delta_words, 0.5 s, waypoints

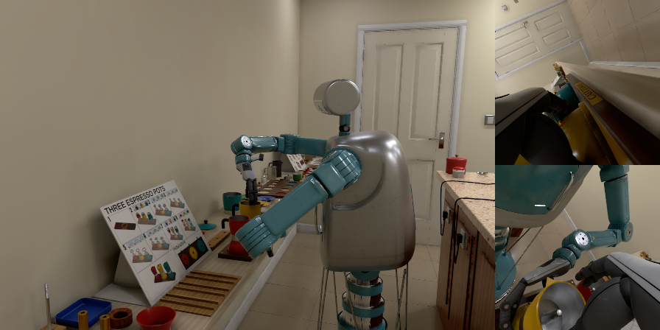R 11 370 1523, 0 100 0, 19 0 -98, 96, tips 15 -9 124, 24 102 125, 6 103 125. L 14 507 1515, -76 34 56, -59 0 -81, 76, tips 14 -3 125, 23 -97 127, 6 -92 126. Base. Camera 551, 0 16 99, 100 0 0

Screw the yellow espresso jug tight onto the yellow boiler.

R left 1 down 25 ccw 24 close 25t500514500i500486500m500487500 L down 1 away 1 tipaway 0 close 15t503458493i499512502m500523496 B500500500
